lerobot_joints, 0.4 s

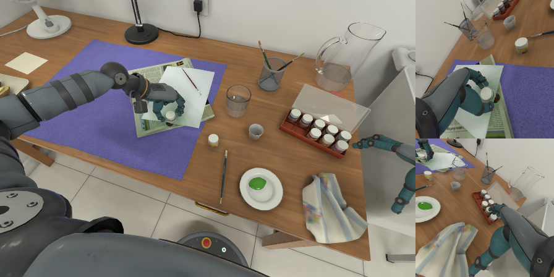R joints 70 91 -80 109 109 -46 -12, 391 -290 864, -11 24 -97, 91 42 0, 96, tips 15 -30 112, 21 123 113, 3 123 114, -13 123 111, -29 119 91. L joints 48 70 -61 96 88 -46 -22, 457 270 786, -1 0 -100, -77 64 1, 42, tips 15 -18 125, 24 -75 125, 6 -75 125, -10 -41 66, -22 -39 59. Torso joints 655. Camera 118 22 1281, 50 17 -85, 32 -95 0
{"right_j1.pos": 69.9, "right_j2.pos": 90.7, "right_j3.pos": -80.0, "right_j4.pos": 109.3, "right_j5.pos": 109.0, "right_j6.pos": -45.7, "right_j7.pos": -11.7, "right_grip.pos": 100, "right_thumb_x.pos": 14.9, "right_thumb_y.pos": -30.1, "right_thumb_z.pos": 112.3, "right_index_x.pos": 21.0, "right_index_y.pos": 122.9, "right_index_z.pos": 113.1, "right_middle_x.pos": 3.5, "right_middle_y.pos": 122.8, "right_middle_z.pos": 113.8, "right_ring_x.pos": -12.7, "right_ring_y.pos": 123.4, "right_ring_z.pos": 110.8, "right_little_x.pos": -28.8, "right_little_y.pos": 118.6, "right_little_z.pos": 90.8, "left_j1.pos": 47.9, "left_j2.pos": 69.5, "left_j3.pos": -60.7, "left_j4.pos": 95.9, "left_j5.pos": 88.4, "left_j6.pos": -46.2, "left_j7.pos": -21.9, "left_grip.pos": 44, "left_thumb_x.pos": 15.4, "left_thumb_y.pos": -18.2, "left_thumb_z.pos": 124.8, "left_index_x.pos": 23.9, "left_index_y.pos": -74.9, "left_index_z.pos": 125.2, "left_middle_x.pos": 6.1, "left_middle_y.pos": -75.0, "left_middle_z.pos": 124.8, "left_ring_x.pos": -9.8, "left_ring_y.pos": -40.7, "left_ring_z.pos": 65.5, "left_little_x.pos": -21.6, "left_little_y.pos": -39.0, "left_little_z.pos": 59.5, "t1.pos": 654.9}

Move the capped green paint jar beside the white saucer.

{"right_j1.pos": 69.9, "right_j2.pos": 90.7, "right_j3.pos": -80.0, "right_j4.pos": 109.3, "right_j5.pos": 108.9, "right_j6.pos": -45.6, "right_j7.pos": -11.7, "right_grip.pos": 100, "right_thumb_x.pos": 15.0, "right_thumb_y.pos": -30.1, "right_thumb_z.pos": 112.3, "right_index_x.pos": 21.0, "right_index_y.pos": 123.1, "right_index_z.pos": 112.9, "right_middle_x.pos": 3.5, "right_middle_y.pos": 123.4, "right_middle_z.pos": 113.9, "right_ring_x.pos": -12.7, "right_ring_y.pos": 123.2, "right_ring_z.pos": 110.5, "right_little_x.pos": -28.8, "right_little_y.pos": 118.8, "right_little_z.pos": 90.4, "left_j1.pos": 36.8, "left_j2.pos": 68.7, "left_j3.pos": -51.0, "left_j4.pos": 109.4, "left_j5.pos": 50.1, "left_j6.pos": -52.7, "left_j7.pos": 35.2, "left_grip.pos": 43, "left_thumb_x.pos": 15.4, "left_thumb_y.pos": -18.1, "left_thumb_z.pos": 124.8, "left_index_x.pos": 23.9, "left_index_y.pos": -74.9, "left_index_z.pos": 125.2, "left_middle_x.pos": 6.1, "left_middle_y.pos": -75.1, "left_middle_z.pos": 124.7, "left_ring_x.pos": -9.8, "left_ring_y.pos": -40.7, "left_ring_z.pos": 65.1, "left_little_x.pos": -21.6, "left_little_y.pos": -39.2, "left_little_z.pos": 59.2, "t1.pos": 655.2}
